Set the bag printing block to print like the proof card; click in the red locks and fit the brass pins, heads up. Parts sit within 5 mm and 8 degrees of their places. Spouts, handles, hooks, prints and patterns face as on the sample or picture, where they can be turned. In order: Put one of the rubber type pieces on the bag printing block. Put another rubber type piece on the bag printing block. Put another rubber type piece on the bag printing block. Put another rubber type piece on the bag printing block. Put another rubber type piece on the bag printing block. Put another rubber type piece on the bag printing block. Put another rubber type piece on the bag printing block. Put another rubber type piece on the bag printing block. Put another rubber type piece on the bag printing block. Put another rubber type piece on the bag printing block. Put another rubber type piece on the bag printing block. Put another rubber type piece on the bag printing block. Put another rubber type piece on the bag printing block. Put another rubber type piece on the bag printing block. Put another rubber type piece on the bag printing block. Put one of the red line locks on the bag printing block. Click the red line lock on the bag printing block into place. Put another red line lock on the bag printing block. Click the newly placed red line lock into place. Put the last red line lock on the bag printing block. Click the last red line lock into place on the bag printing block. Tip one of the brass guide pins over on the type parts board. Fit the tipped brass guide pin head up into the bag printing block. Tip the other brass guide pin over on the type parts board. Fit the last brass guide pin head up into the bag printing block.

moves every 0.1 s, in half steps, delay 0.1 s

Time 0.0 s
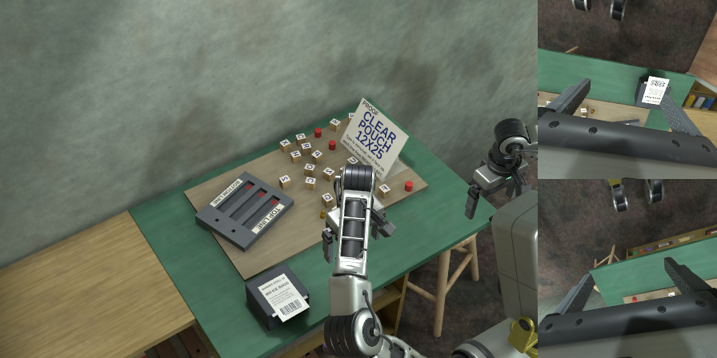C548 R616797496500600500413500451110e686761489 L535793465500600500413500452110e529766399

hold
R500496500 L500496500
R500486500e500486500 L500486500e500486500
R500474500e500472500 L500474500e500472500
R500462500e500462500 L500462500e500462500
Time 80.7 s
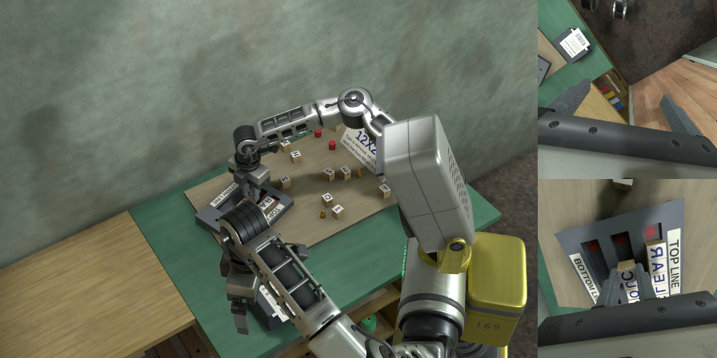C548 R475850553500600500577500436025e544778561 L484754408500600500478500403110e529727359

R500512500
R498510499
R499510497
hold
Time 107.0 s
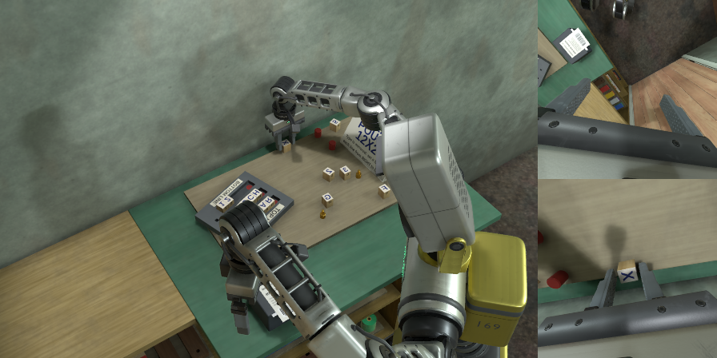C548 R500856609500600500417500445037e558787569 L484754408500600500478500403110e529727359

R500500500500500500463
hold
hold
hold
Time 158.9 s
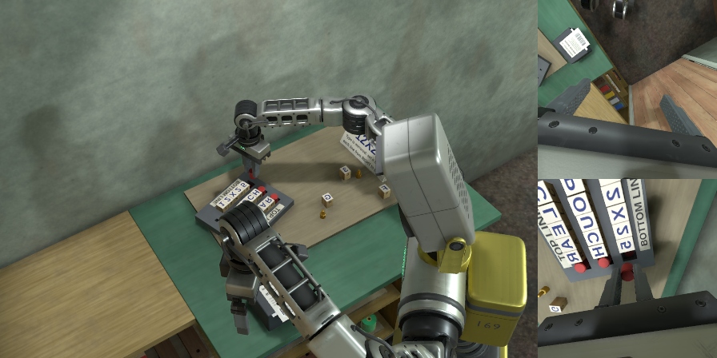C548 R475845570501600500423501564019e546785563 L484754408500600500478500403110e529727359

R499518504
R501508503
hold
hold
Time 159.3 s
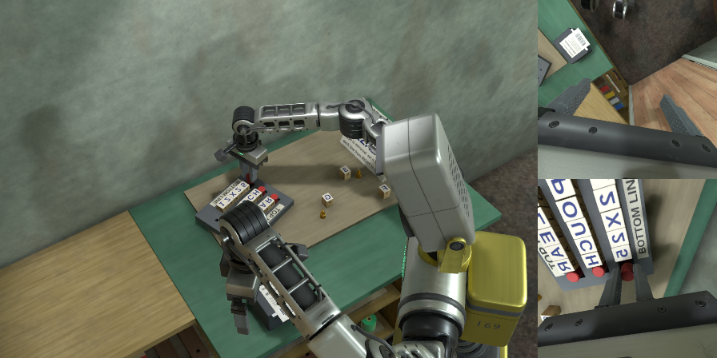C548 R473849570500600500423500564019e545787562 L484754408500600500478500403110e529727359

R498504495
R494508489
R493512491
R497512497
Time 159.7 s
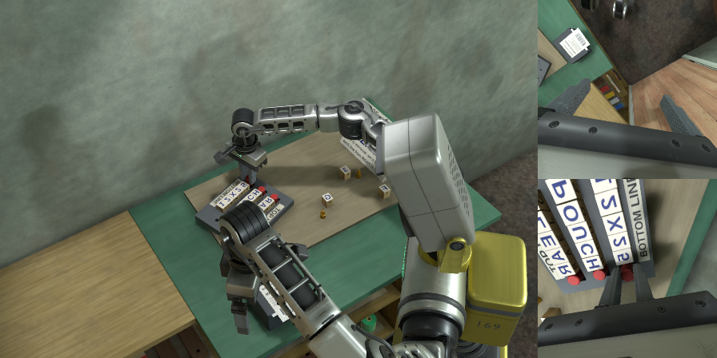C548 R473850569500600500423500564019e544787561 L484754408500600500478500403110e529727359

R500514500
R500516500
R500512500
R500508500
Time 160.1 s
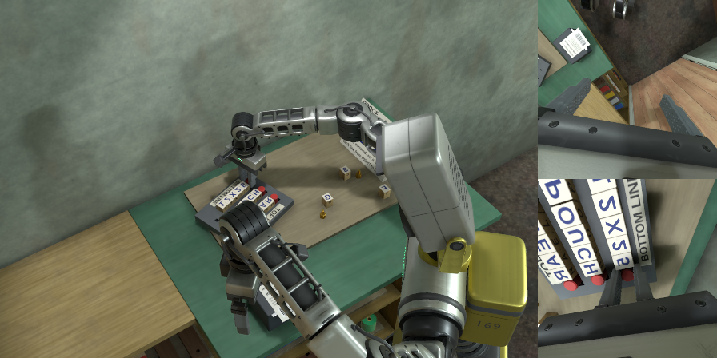C548 R472853568500600500423500564019e544789561 L484754408500600500478500403110e529727359

hold
hold
hold
R500500500
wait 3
R500502500500500500510
R500502500500500500507
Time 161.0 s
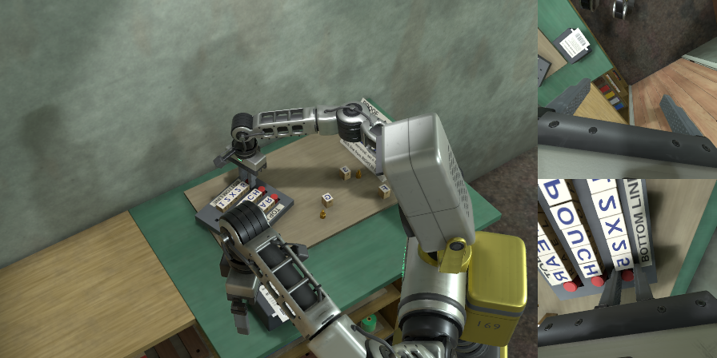C548 R472853568500600500423500564019e544789561 L484754408500600500478500403110e529727359

hold
hold
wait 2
R500490500
R501482503
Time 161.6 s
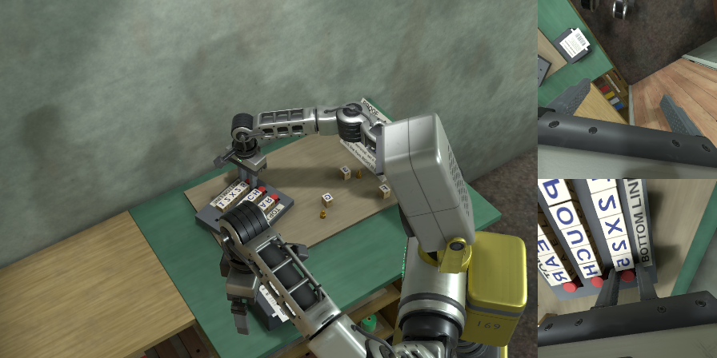C548 R472853568500600500423500564026e544789561 L484754408500600500478500403110e529727359

R504480506
R507486505
R503492503
hold
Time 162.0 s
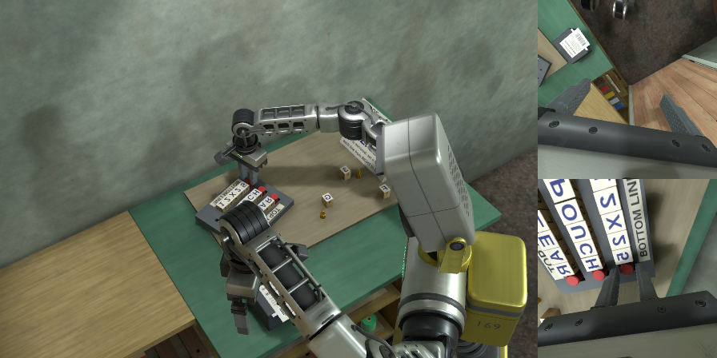C548 R473850569500600500423500564026e545787562 L484754408500600500478500403110e529727359

R500498500
R500500500500500500474
R500500500
hold
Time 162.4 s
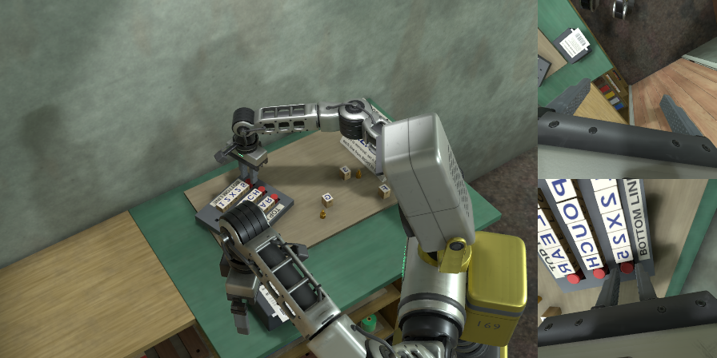C548 R473849569500600500423500564000e545787562 L484754408500600500478500403110e529727359

hold
hold
R500504500
R500508500
R500508500
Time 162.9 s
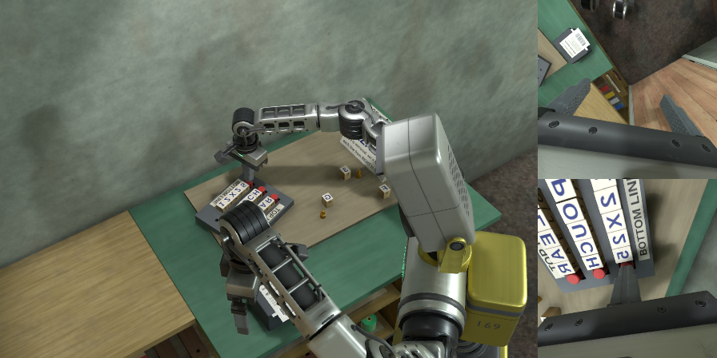C548 R473850569500600500423500564000e545787562 L484754408500600500478500403110e529727359

hold
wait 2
R500502500
R500508500
R500512500
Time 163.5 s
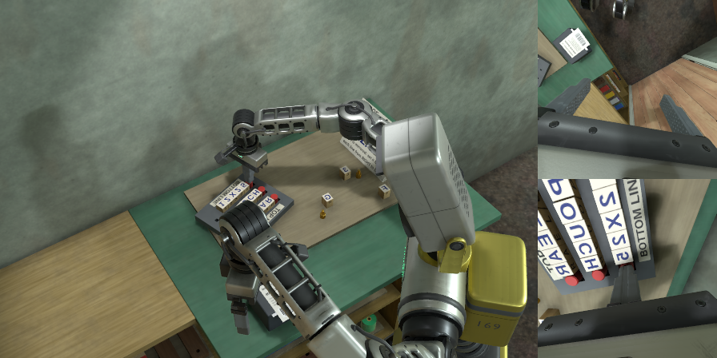C548 R473851569500600500423500564000e545788562 L484754408500600500478500403110e529727359

R500516500
R500520500
R502524501
R502528501
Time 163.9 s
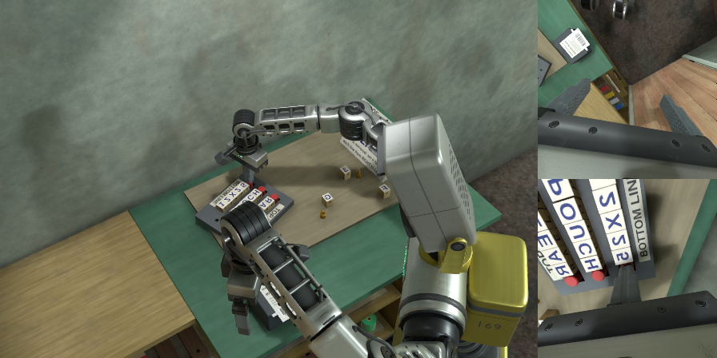C548 R473851569499600500423499564000e545788562 L485754408500600500478500403110e529727359

R502532501
R500534500
hold
hold
R501510503
